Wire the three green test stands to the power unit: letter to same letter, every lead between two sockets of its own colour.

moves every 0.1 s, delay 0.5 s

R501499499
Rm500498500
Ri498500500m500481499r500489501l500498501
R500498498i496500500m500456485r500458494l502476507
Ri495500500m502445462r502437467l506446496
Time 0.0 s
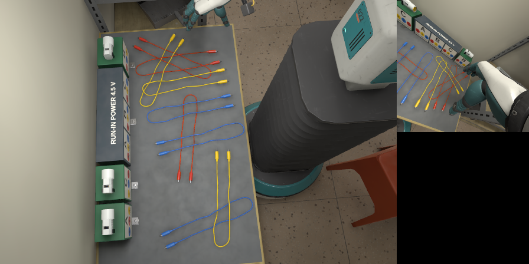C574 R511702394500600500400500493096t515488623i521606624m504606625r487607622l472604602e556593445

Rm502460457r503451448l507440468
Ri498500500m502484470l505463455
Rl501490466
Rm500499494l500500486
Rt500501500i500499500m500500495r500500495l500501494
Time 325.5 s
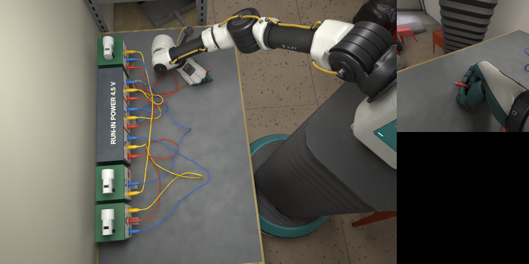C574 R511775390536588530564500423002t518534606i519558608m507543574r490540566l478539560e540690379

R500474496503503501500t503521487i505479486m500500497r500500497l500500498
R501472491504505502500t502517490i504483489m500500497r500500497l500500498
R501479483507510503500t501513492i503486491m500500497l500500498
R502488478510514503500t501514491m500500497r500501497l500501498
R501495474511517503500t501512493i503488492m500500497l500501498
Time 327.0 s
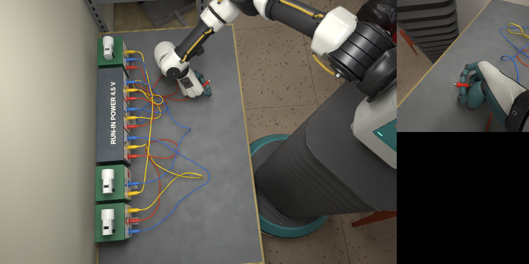C574 R511765371545580539523532408000t516535606i524555607m507545563r490542556l478541551e538668393

R501493471510519504500
R497491471509519504500
R492488472507520504500
R487486472505520504500t505513492i497489493
R485485473504520504500
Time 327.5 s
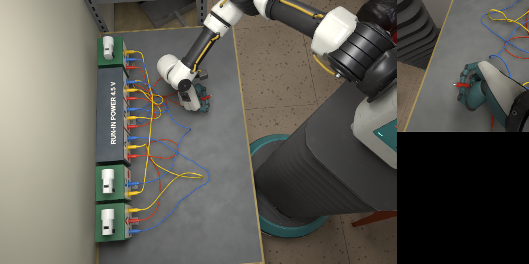C574 R511765358553575539494549413000t517535606i524555607m507545563r490543556l478541551e539668394

R485485473503520503500t505512493
R484486473502521504500i499489494
R484487473501521504500
R484489474500521504500
R485492477500521504500
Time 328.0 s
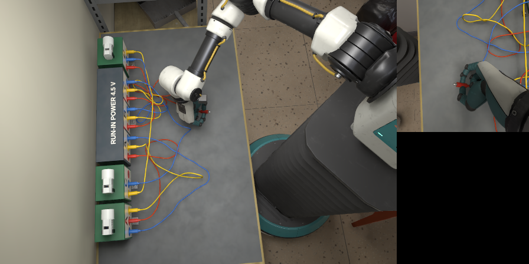C574 R508760343560575529463558427000t518535606i522556607m507545563r490543556l478541551e537667393

R486495481500521504500
R487496483500521504500
R487497484500521504500
R488498484500521504500
R488498485500521503500
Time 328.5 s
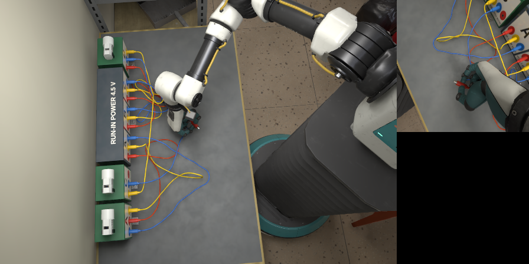C574 R499754330562578509437556447000t520535606i522556608m507545563r490543556l478541551e537670391

R489498485500520503500
R489498485499521503500
R490499485500521504500t503513493i500488492
R489499486500521503500t502512493
R488499486500521503500t503514492
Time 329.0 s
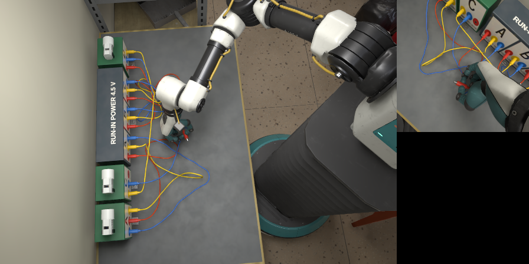C574 R492754321556582487419552473000t520535606i522556608m507545563r490543556l478541551e540678390

R488498487500521503500t502515492
R488498486500521503500t502514493
R488498486500520502500t501516491i503485491
R488498486500521502500t502519488i504483488
R488498487501521503500t502521486i505481486
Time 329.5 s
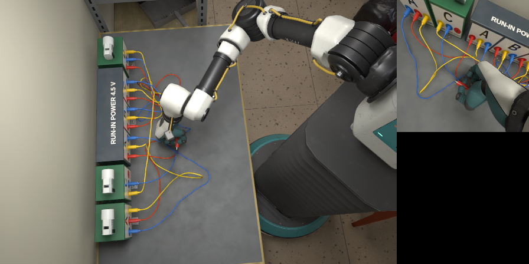C574 R486753314544584468412547504000t521536605i519556608m507545563r490543556l478541551e545690384

R489499487501521503500t502523484i505479484
R489500487501521503500t503524483i506478483
R489500487501521502500
R489500488501520502500
R489499488501521502500
